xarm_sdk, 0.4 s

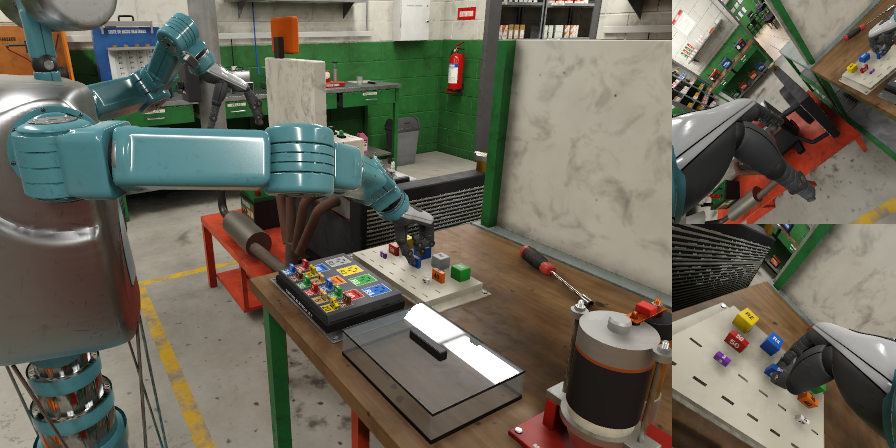R 677 -209 41, 9 0 -100, 100 0 9, 0, tips 16 38 123, 17 56 125, 6 43 70. L 443 187 288, 0 0 -100, -100 0 0, 96, tips 15 12 123, 21 -106 124, 4 -106 125. Base. Camera 72 -958 480, 45 82 -36, 87 -49 -2
right.set_servo_cartesian([676.7, -209.3, 41.3, 175.1, 0.1, 90.2])
right.set_gripper_position(0)
right.move_thumb(15.6, 37.6, 123.4)
right.move_index(17.4, 55.9, 124.9)
right.move_middle(6.2, 43.4, 70.1)
left.set_servo_cartesian([442.6, 186.6, 288.2, 180.0, 0.0, -89.9])
left.set_gripper_position(850)
left.move_thumb(15.2, 12.0, 123.1)
left.move_index(21.2, -105.7, 124.2)
left.move_middle(4.1, -106.2, 125.3)
base.move(0.0, 0.0, 0.0)

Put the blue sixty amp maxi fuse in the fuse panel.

right.set_servo_cartesian([676.6, -209.3, 53.9, 175.1, 0.1, 90.2])
right.move_thumb(17.1, 51.3, 118.1)
right.move_index(19.1, 42.4, 119.2)
right.move_middle(6.2, 43.5, 65.7)
base.move(-0.1, 0.2, 0.0)
